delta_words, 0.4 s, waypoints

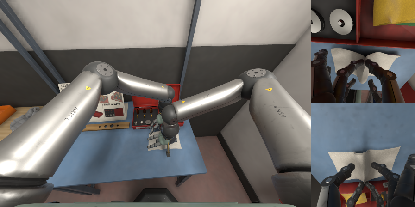R 60 618 277, -1 99 17, -100 0 -6, 39, tips 0 -30 145, 23 103 129, 0 28 147, -23 103 129. L 52 620 365, 1 99 -17, 100 1 7, 0, tips 0 13 146, 23 -88 140, 0 -4 147, -23 -88 140. Base. Head 0 45. Camera 669, 0 71 70, 100 0 0

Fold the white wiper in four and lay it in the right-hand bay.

R down 18 away 2 tipaway 0t500500500i500500500m500500500r500500500 L right 0t500493498i500500500m500509497r500500500 B500500500
